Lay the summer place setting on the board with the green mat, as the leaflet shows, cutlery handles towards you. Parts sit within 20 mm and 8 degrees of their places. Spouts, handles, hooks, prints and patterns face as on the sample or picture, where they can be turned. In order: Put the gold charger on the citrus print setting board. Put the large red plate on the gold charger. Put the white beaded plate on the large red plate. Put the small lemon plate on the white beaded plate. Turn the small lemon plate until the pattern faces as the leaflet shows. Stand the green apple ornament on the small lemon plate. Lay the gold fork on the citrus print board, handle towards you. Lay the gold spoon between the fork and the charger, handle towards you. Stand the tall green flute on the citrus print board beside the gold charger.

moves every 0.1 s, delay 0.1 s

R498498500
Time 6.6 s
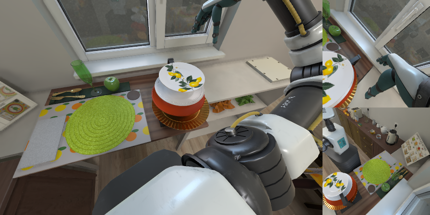C554 R545547376500600500445500584096t515488623i521606624m504606625r487607622l472604602e603542305

B499502501
B496507504
B492513509
B488520514
R497495496 B484526518
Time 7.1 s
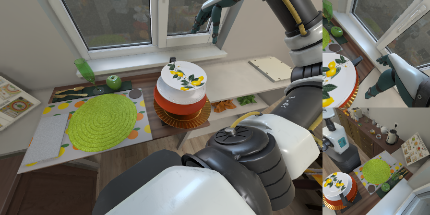C555 R544548376500600499445500584096t515488623i521606624m504606625r487607622l472604602e603542304

B480532521
B477537524
B475542528
B472545531
B469548533
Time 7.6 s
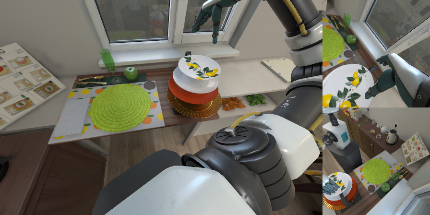C555 R544548376500600500445500584096t515488623i521606624m504606625r487607622l472604602e605542306

B467551535
B467552535
B467553535
B467553536
B467552536
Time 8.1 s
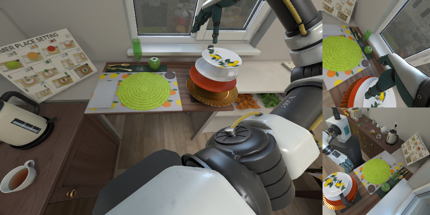C554 R545547376500600500445500584096t515488623i521606624m504606625r487607622l472604602e606542307

B468551535
B470549533
B472545530
B474540527
B477536524
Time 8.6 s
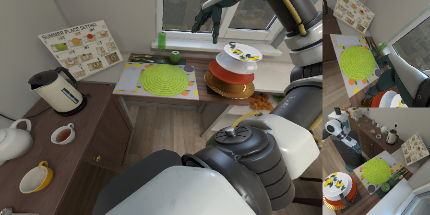C554 R545547376500600500445500584096t515488623i521606624m504606625r487607622l472604602e606542307

B481531521
B485525517
B489519513
B493513508
B497506504
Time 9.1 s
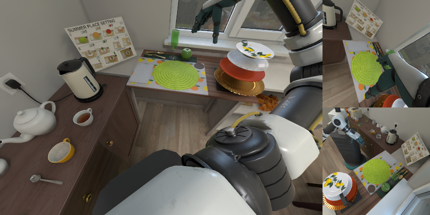C554 R545547377500600500445500584096t515488623i521606624m504606625r487607622l472604602e604542307

hold
hold
hold
hold
hold
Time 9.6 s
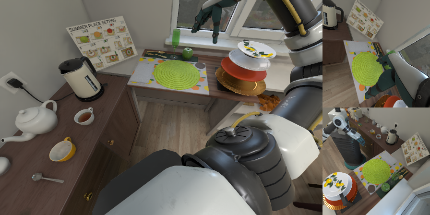C555 R545548376500600500445500584096t515488623i521606624m504606625r487607622l472604602e603542305

hold
hold
hold
R499497500e500500500
R498492499e501490497
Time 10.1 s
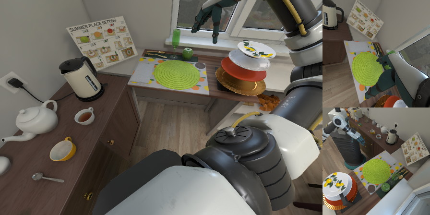C554 R545547376500600500445500584096t515488623i521606624m504606625r487607622l472604602e603542305

R498484499e503475492
R499475499e504461489
R499470499e504448485
R498466500e501437481
R497469501e499448487
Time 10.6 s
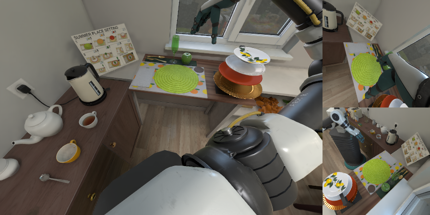C554 R543547377500600500445500584096t515488623i521606624m504606625r487607622l472604602e604535302

R497472501e499464495
R498475501e500474499
R499475502e500475499
R498476501e500476500
R498476500e500477501
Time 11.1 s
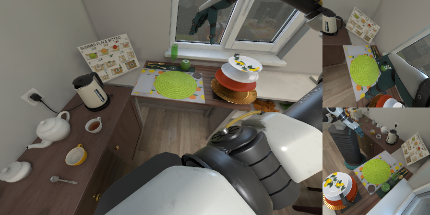C553 R542547380500600500445500584096t515488623i521606624m504606625r487607622l472604602e602525299

R497478500e501482502
R497483500e503495507
R498489500e503503507
Re502506505
hold
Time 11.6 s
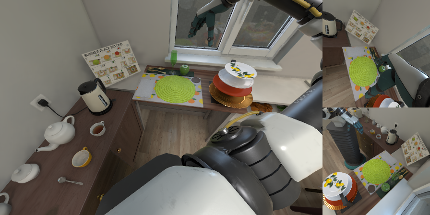C552 R541549381500600500445500584096t515488623i521606624m504606625r487607622l472604602e602527301

hold
hold
hold
R491521498491492506500t500506501i500494501m500493500r500493500l500495503
R484546496482483513500t500512501i500488501m500488500r500488500l500491505
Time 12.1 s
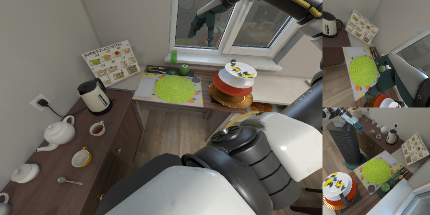C552 R541549380500600499445501583096t515488623i521605624m504606625r487606622l472604602e602527301

R479563496478479518500t500512501i500486501m500488500r500488500l501491504
R480564497481479517500t500512500i500489500m500488500r500488500l501490504
R483566494487475515500t500512500i500489500m500488500r500488500l500492503
R489565490493471512500t500512500i500489500m500488500r500488500l500484502
R498564487500468507500t500512500i500489500m500488500r500488500l500486501
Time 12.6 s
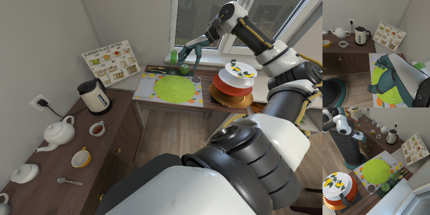C552 R532577377481592467419505559067t515505624i521587626m504588625r488588622l472591609e598553312

R506563487506466503500t500511500i500488500m500488500r500488500l500490499
R515562488511465497500t500510500i500488500m500488500r500488500l500491499
R520560490514466493500t500509500i500489500m500489500r500489500l500494500
R525557492515468488500t500509500i500494500m500495500r500495500l500495500
R529555493515469485500t500503500i500497500m500496500r500497500l500496500
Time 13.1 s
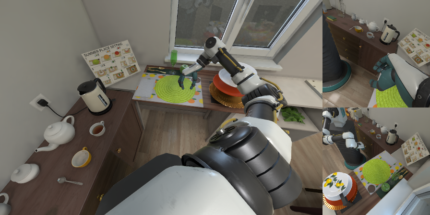C552 R539613372502596471400502500030t515523625i521567626m504568625r488568622l472571609e591575315

R533550495514470481500t500504500
R536545495513472479500t500505499i500496499m500497499
R539540495513474476500t500501500i500499500m500499500r500499500
R542535494513476474500t500501500
R545529494512478472500t500499500
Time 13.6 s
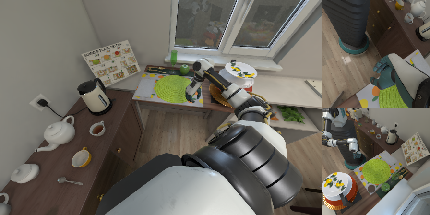C552 R559637371542591504418539459021t515529624i521564625m504565625r488566622l472568609e589587311

R549524493511479471500
R552521495512482470500
R556520498514485470500
R556519506515488474500
R553518513514491479500
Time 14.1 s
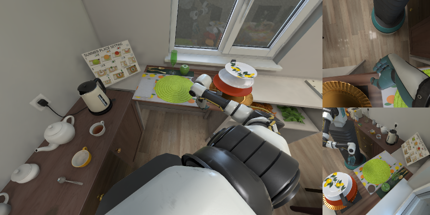C552 R586648371573557538463579452022t515528624i521565626m504565625r488566622l472568609e594593300

R543516519510494487500
R531514520505497494500
R516507515
R505502506
R500498501501500500500
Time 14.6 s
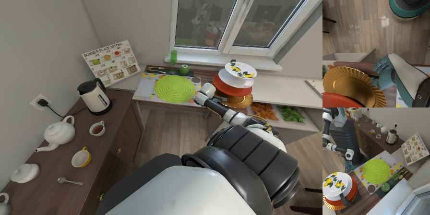C552 R603655379577540549480589459022t515528624i521565626m504565625r488566622l472568609e592600295

hold
hold
hold
hold
R498497500
hold
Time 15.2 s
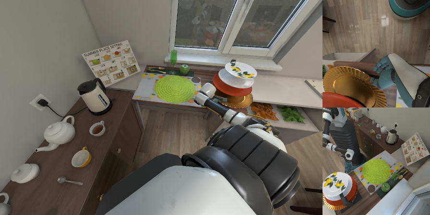C552 R603655379577540549480589459022t515528624i521565626m504565625r488566622l472568609e593599295

hold
hold
R505501504
R510503508
R513504511
R512503511501500499500
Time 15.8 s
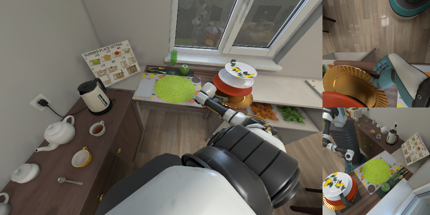C552 R605656381577540549479589460022t515528624i521565626m504565625r488566622l472568609e592600296

R512503511
R512502510501500498500
R512501510501500498500
R511501509502500498500
R507500506
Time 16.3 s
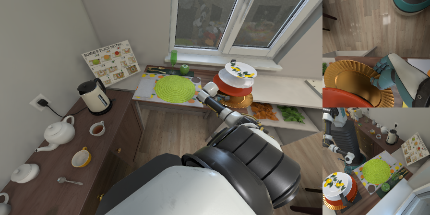C552 R612658386578538549481590461022t515528624i521565626m504565625r488566622l472568609e587603299

R502499502
hold
Rt500504500i500494500m500495500r500495500l500495500
hold
Rt500504501i500493500m500494500r500494500l500495500
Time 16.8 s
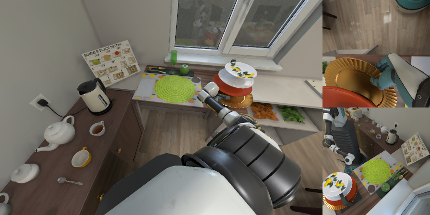C552 R613658388579537550482591462017t515530624i521562626m504563626r488563622l472565609e585604300

Rt500504500i500497499m500494499r500494500l500495500
Rt500504500i500499499m500494500r500495500l500495500
Rt500506500m500495500r500494500l500495500
Rm500495500r500494500l500495500
Rt500505500m500501500l500495500
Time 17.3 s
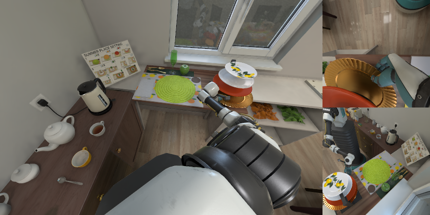C552 R613658388579537550482591462006t515537625i521559625m504555626r488555622l472557609e585604300

Rt500506499
Rt500505498i500498499m500497498
Rt502517493i499491497m500492497r500497499
R499496499503500495500t503526486i499485494m501489495r501496498
R499493499507499489500t503527485i499485494r501496498
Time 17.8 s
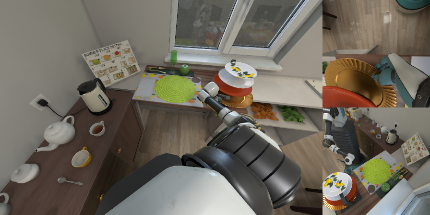C552 R614658388579536550482591462000t516543623i521558625m504554625r487551622l472553609e585604300

R498493498509499486500t503527485m501490495r501496498
R498492498510500485500t504530483i499483493m500489495r501495498
R498493498510500485500t504532481i499482492m500488494
R498492499509499486500t504535479i500481492m501488494
R499494499506499490500t505537477i501480491m502488494r500498499
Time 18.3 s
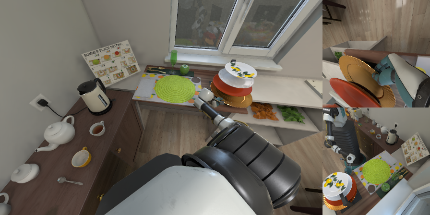C552 R614655388584512554503597475000t516543623i518557624m503553625r488549621l472553609e581610296

R499496499
R499497500502500498500t503538476i496482491m500486493r500497498
Ri495483492r501495497
hold
R494498498503500498500
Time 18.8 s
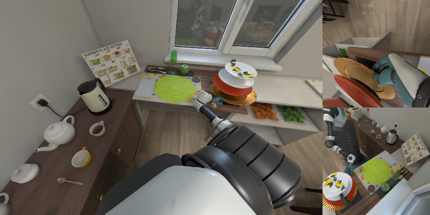C552 R613653388584502555510597480000t518542624i525555624m508555626r488551622l472553609e579612294

R486499497506499497500m498485492r500498499
R476500496507498497500
R469498496505497498500
R462497497502497498500
R457497499501496498500
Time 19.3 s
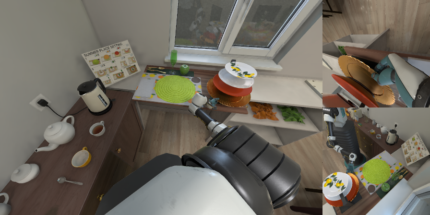C552 R603654387582497557512598487000t517542623i519555624m508555626r488549620l472553609e576616292

R451498502501496499500t503537477m497484492
R446498504501496499500
R442498507501495499500
R440498509501495499500m497483491
R440497511501494499500
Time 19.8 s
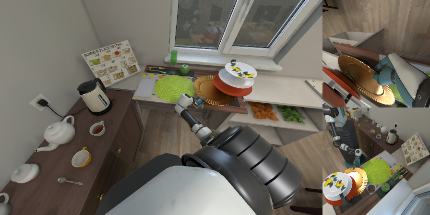C552 R578654389578497563514598488000t517542623i519555624m508555626r488549620l472553609e560625291

R439497512501494499500
R440498513501494498500t503537477i502481491r500499500
R440498514501495499500
R441497515501495499500
R442496515501494499500
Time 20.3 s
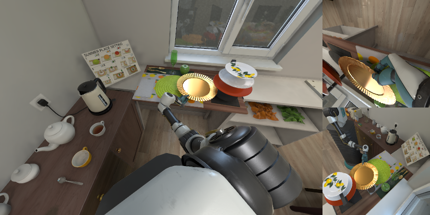C552 R548654396572497570515598488000t516542623i519556624m507555626r488549621l472553609e535627295

R444496515502494499500
R448496514502495499500i501482492
R453495513501496499500
R459495511501496500500i499484492m498483490
R466496509499496501500i495489495r501495498
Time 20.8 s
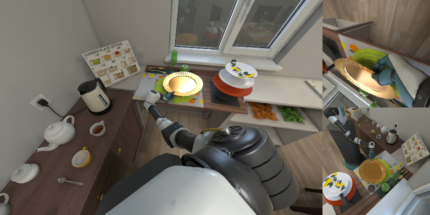C552 R522653404566497575517598490000t517541624i526554624m507555626r487552622l472553609e515621302

R474498506496497503500
R484499503493498505500i497485494
R493500501492499506500i498483493r500497499
R498500499489500507500
R501500499486500509500
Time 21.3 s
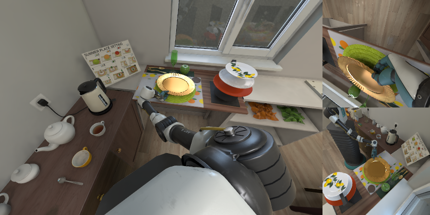C552 R512654407562511577509597479000t517542623i522556624m506555625r488550621l472553609e507615307

R501500499483500511500
R501500500481500512500
R500499500480500512500t501537477i498483492r501499500
R500500500480500513500
R502500501482500515500t500519491i498491496m499492496
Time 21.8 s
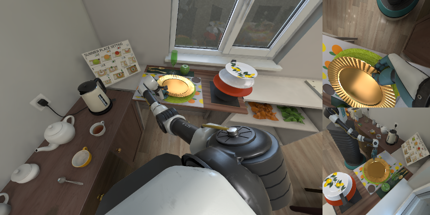C552 R512657407557546568491586450000t517544623i524557625m506553625r488550622l472553609e508608314

R503498501488499516500t500499500i499500500m500499500r500499499
R504496501493498517500t500497501i499501500m500502500r499501499l500502500
R504496501495498518500t500495500i500503499m501504499r499503499l500505500
R503495500496498517500t500499500i500500499m500500499r500500499l500502500
R502493500497499513500t500497500i500502500m500502499r500500499l500502500
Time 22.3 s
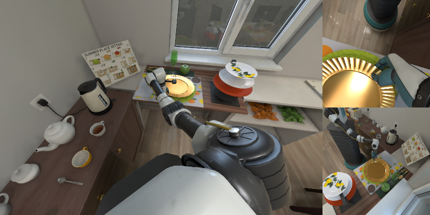C552 R513658408538571559470570435003t518541623i523560625m506557625r487554622l472557609e514604321

R500491498498499508500t499485501i500512501m500512500r499518501l501512500
R498489497499500504500t498468500i499524501m499521500r500532499l501527499
R496492494t498462500i499533500m499533500r501538498l504544493
R496495493t499464500i499531500m499531501r502528500l500536492
R497497493t499479500i499518500m498525500r501517500l501517495
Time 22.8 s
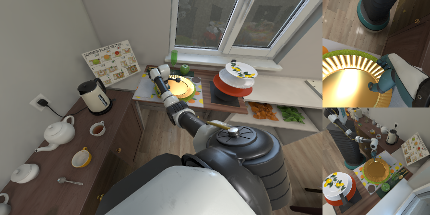C552 R512655407530576557464565433054t516513624i522583626m506579626r487584622l472585609e519605322

Rt500490499i499507499m498516498l499501500
Ri499503499m499509498r500506499l499499501
Rt500499500m500502499r500504500l499500500
R499498498m500498501
Ri500501500
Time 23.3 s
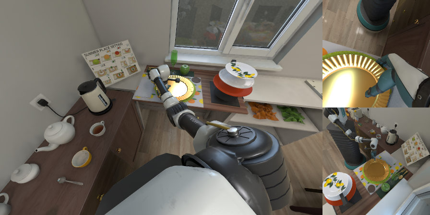C552 R511654406530576557464565433096t515491624i521603625m504607625r488603621l472602604e519606321

Ri500499500
R500498499m500499500
hold
R500490497505500498500t500513501i500487501m500489500r500489500l500490505
R499476492513500493500i500486501m500489500
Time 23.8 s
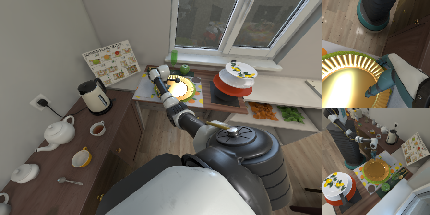C552 R511654406530576558464565433096t515491624i521602625m504603625r488604622l472600604e519606321

R504465487519502489500t500511500i500498501m500489500r500489500l500489504
R522464482520506487500t500508499i500508499m500488500r500489500l500487501
R541470480518510487500t500509499m500488500r500489500
R555479480514512488500t500511500m500488500r500489500
R561486481510513489500t500511500i500501500m500488500r500488500l500492499
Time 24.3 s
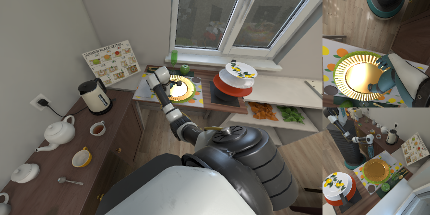C552 R523639400548549573474587458066t515510624i521600625m504583626r488584622l473579610e525618309

R562491482507513490500t500510500m500488500r500488500l500489500
R562493482506513491500t500509500m500488500r500487500l500494500
R561494482506512492500t500509500m500494500r500494500l500496500
R561494482506512492500t500499499i500498500m500499499r500505500l500510500
R562495483505512491500t501511497i500489501m500496498r500509500l500509500
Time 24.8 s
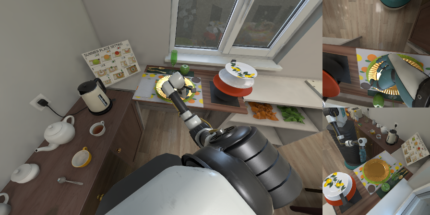C552 R554635391569531565481595475044t515525625i521600625m504567626r488568622l472570609e548622302

R562496484505512491500t500503500i500494500m500498500r500496499l500497500
R562497485504511491500t500501501i500490500r500494499l500492500
R561497488504511491500t499499501i500491499l500495500
R558500494503509492500i500490499r500497500l500497499
R553503500503507494500i500489500
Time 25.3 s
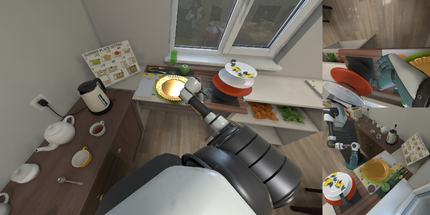C552 R583633385583517554491598484034t515527624i521587626m504565625r488568621l472570610e576613297

R542507508502504496500i500488500l500498500
R530508512i500488500
R515506509i500491500
R504501504t502517495i500494498m500495498
Rt500500501i500496500m500500499
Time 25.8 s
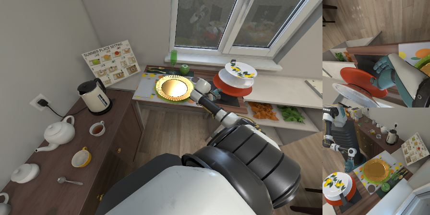C552 R602637388587510548496599488023t515529624i521569625m504565625r488566621l472568609e586605297

Rt501508498i500495499m500498499
Rt499491502i500502501m500503501
Ri500500501
R501499501
R506502506
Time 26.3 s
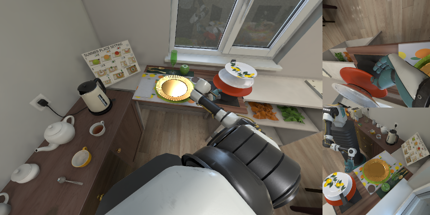C552 R602637388587510549496599487020t515531624i521567625m504565625r488566621l472568609e586605298

R511504511
R513505513
R514505512500500499500
R514504512501500498500
R513504511
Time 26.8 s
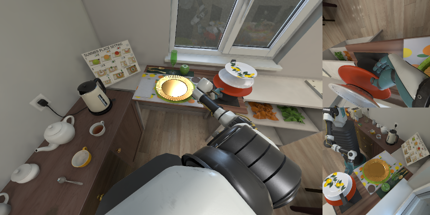C552 R608640393587509548496599487022t515528624i521566626m504566625r488566621l472568609e583606300

R513504511501500499500
R512504509501500499500
R507502505
R502499501
hold
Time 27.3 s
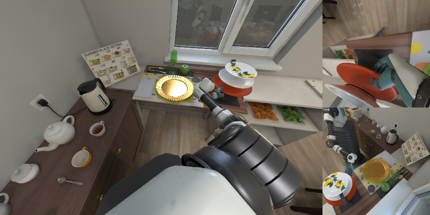C552 R614642398587507548498599489022t515528624i521566626m504566625r488566621l472568609e579607303

Rt500505500i500494499m500496500r500495500l500495500
hold
Ri500495500m500495500r500495500l500494500
Rt500504500i500496500m500495500r500495500l500494500
Ri500496500m500495500r500495500l500494500
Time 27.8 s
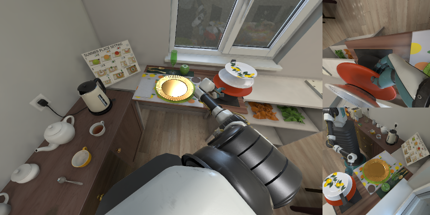C552 R614642398587507548498599489013t515533624i521560625m504561625r488561622l472562609e579607303

Rt500503500i500495500m500495500r500495500l500494500
Rt500504500i500496500m500495500r500495500l500494500
Rt500504500i500501500m500500499r500495500
Rt500504500m500501499r500496500
hold
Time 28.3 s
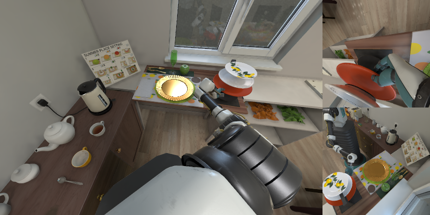C552 R614642398587507548498599489004t515538624i521557626m504557625r487553622l472553610e579607303

Rt500504498i500495499m500497500l501499500
Rt501511496i500492498m500495499r500497499
Rt502516493i500489496m500494498r501496498
Ri500491497
R498498498
R495498495
R492498493t501510497i499495498m501497499r500498499
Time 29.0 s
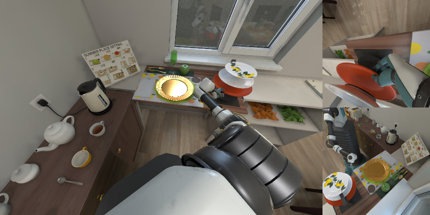C552 R614642398587507548498599489000t515540623i522555625m504555625r488552622l473552610e579607303

Rt500502500i500499500m500499500r500499500
Rt500499500i500502500m500502500r500502500l500502500
Rt500497500i500504500m499504500r500504500l500504500
Rt500494500i500507500m500507500r499511501l500508500
R499498499t500490500i500510500m500508500r500512500l500511500
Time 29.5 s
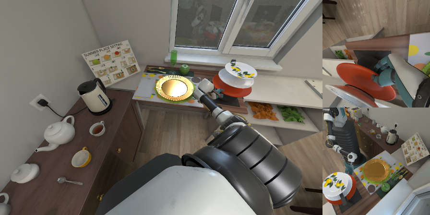C552 R612642397587507548498599489004t515538624i522556625m504557625r488554622l473553609e579607302

Rt500493500i500507500l500508500
Ri500503500l500507500
Rl500505500
hold
hold
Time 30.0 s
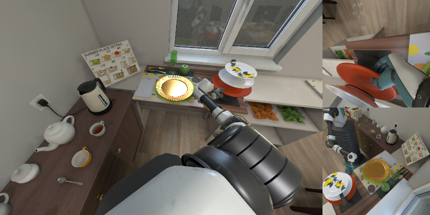C552 R612642397587507548498599489021t515529624i521565625m504565625r488566622l473566610e579607302

hold
R503500502
R505501504t500504500i500495500m500496500r500494500l500495500
R504501504
R501499501t500504500i499495500m500495500r500494500l500494500
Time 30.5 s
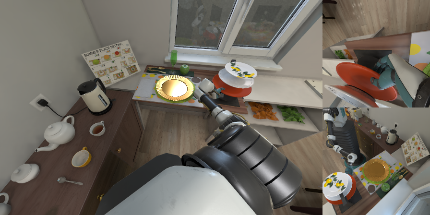C552 R614642398587507548498599489018t515531624i522563626m504563625r488563622l473565610e579607303

Rt500503500i499495500m500495500r500494500l500494500
Rt500503500i500495500m500495500r500494500l500494500
Rt500503500i500494500m500495500r500494500l500494500
Rt500503500i500494500m500495500r500494499l500494500
Rt499503500i500499499m501500500
